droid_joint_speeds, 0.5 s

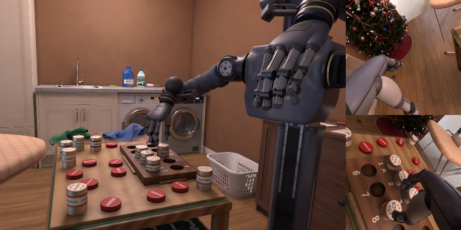R joints 0 67 -8 137 50 -69 31, 408 -272 100, 0 0 -100, 95 30 0, 55, tips 16 12 124, 24 81 126, 7 81 126, -10 40 63, -22 39 57. L joints 87 53 -62 112 66 -93 53, 544 225 302, 0 0 -100, -100 0 0, 96, tips 15 12 123, 21 -106 124, 4 -106 125, -13 -107 122, -28 -104 102. Torso joints 632. Base. Camera 956 428 334, -64 -75 -16, -76 65 4

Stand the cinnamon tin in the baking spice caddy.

[0.93, -0.67, -0.61, -0.55, -0.29, -0.45, -0.05, 0.44, -0.002, 0.002, 0.000, 0.000, 0.000, 0.000, 0.000, 0.000, 0.000, 0.000, 0.000, 0.005, 0.000, -0.001, 0.002, 0.00, 0.00, 0.00, 0.00, 0.00, 0.00, 0.00, 0.00, 0.000, 0.000, 0.000, 0.000, 0.000, 0.000, 0.000, 0.000, 0.000, 0.000, 0.000, 0.000, 0.000, 0.000, 0.000, 0.000, 0.000, 0.000, 0.000]
